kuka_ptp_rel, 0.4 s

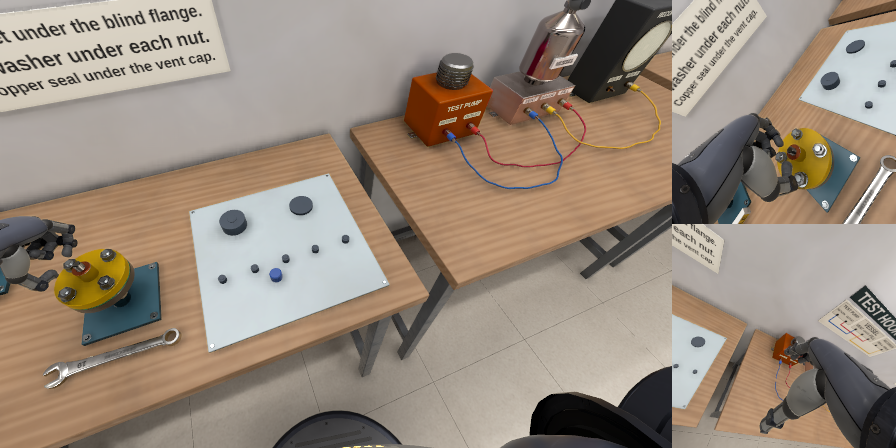R joints 131 60 -86 102 -86 98 -138, 479 -292 509, 0 0 -100, 100 0 0, 96, tips 15 -12 123, 21 106 124, 4 106 125, -13 107 122, -28 104 102. L joints 84 93 -93 122 73 -47 21, 450 382 162, 0 0 -100, -97 24 0, 14, tips 17 -27 107, 17 -67 108, 6 -44 74, -10 -40 66, -21 -40 59. Torso joints 748. Camera 124 -13 606, 60 -10 -79, -17 -99 0

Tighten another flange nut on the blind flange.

L: PTP_REL {A1 -1.09, A2 -0.03, A3 0.45, A4 5.10, A5 -14.42, A6 -7.68, A7 25.65}
